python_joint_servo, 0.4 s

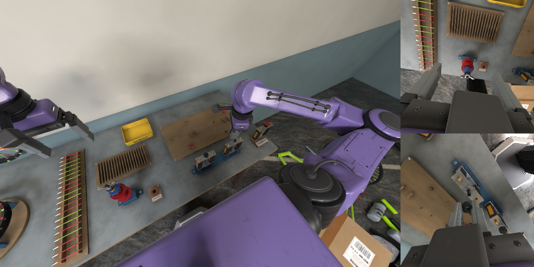R joints 64 90 124 138 -46 -117 -155, 342 -306 160, 1 0 -100, -89 47 -1, 19. L joints 161 35 36 107 -11 -96 69, 442 201 313, 0 0 -100, 0 -100 0, 94. Torso joints 745. Base. Head -27 55. Camera 114 -33 622, 52 -26 -82, -45 -89 0
right.servo_j([1.117, 1.572, 2.158, 2.416, -0.796, -2.035, -2.700])
right.gripper.move(0.019)
left.servo_j([2.805, 0.617, 0.630, 1.869, -0.195, -1.673, 1.199])
left.gripper.move(0.094)
torso.move(0.745)
base.move(0.000, 0.000, 0.000)
head.move(-0.470, 0.953)

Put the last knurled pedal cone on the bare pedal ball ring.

right.servo_j([1.110, 1.663, 2.129, 2.453, -0.831, -1.950, -2.873])
right.gripper.move(0.011)
left.servo_j([2.806, 0.617, 0.630, 1.870, -0.196, -1.673, 1.199])
